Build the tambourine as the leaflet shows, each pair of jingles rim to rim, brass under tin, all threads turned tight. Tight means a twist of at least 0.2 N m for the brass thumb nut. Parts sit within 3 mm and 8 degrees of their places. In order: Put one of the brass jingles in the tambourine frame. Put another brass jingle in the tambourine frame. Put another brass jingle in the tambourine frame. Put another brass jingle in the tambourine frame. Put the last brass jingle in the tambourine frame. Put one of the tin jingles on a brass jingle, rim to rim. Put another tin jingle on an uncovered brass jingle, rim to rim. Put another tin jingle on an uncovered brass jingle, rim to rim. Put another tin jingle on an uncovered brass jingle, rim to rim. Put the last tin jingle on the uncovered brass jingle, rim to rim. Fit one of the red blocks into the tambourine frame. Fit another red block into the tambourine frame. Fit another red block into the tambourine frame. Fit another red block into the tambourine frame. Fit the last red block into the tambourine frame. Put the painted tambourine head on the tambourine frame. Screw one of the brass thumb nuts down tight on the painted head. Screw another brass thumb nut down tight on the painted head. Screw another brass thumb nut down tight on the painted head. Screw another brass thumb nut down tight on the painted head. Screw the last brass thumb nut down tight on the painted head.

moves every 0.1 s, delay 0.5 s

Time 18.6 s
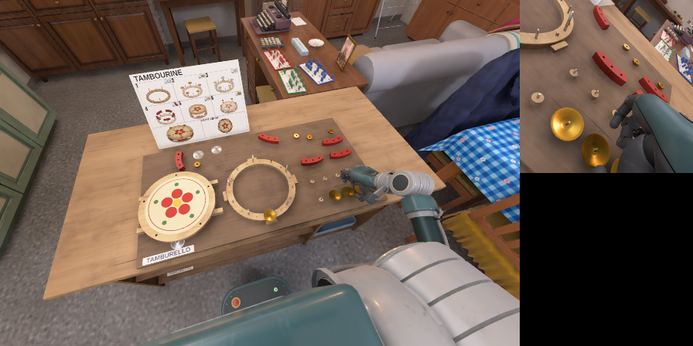C558 R581658331501600500456500590032t516514608i516579609m506543574r491540566l479539560e590616229

R500507500
R499503499
hold
hold
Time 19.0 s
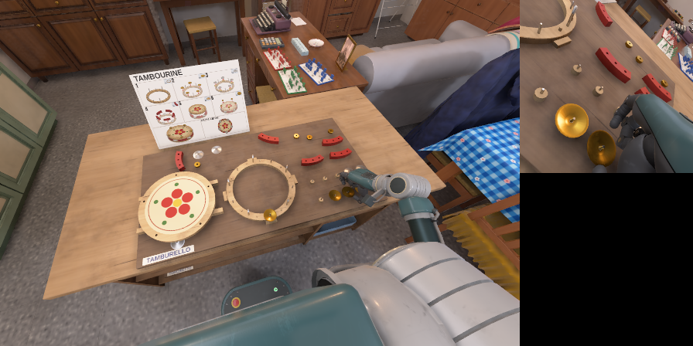C558 R580662331501600500456500590032t516514608i516579609m506543574r491540566l479539560e589617229

hold
R499500500500501500500t500503498i500497498
Rt500505498i500495498
Rt500505499
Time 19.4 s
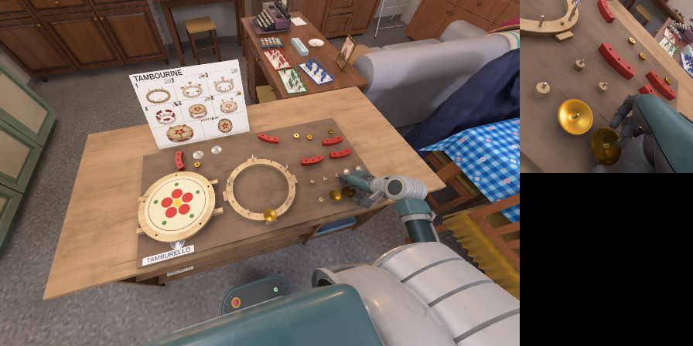C558 R581665330501600500456500590032t516514608i516579609m506543574r491540566l479539560e588617229

Rt501505500i501495500
Rt501500500i500499500
Rt500502499i500497499m500500499r499500499l500500499
Rt500505499i501495498m500500497r500500497l500500497
R499499499t500506499i501494498r500500497
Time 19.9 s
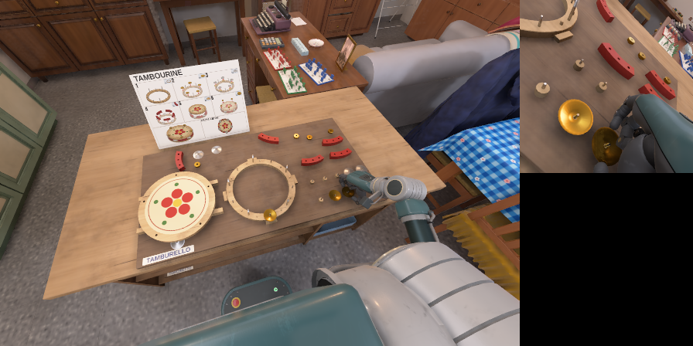C558 R581665331501600500457500590027t516518606i516576608m506543574r491540566l479539560e588618229

R499496499t500504499i500496499m500500497r500500497l501500497
R499493499m500500497r500500497e500500502
R499489500m500500497l500501498e501500502
R499485500m500500497r500501498
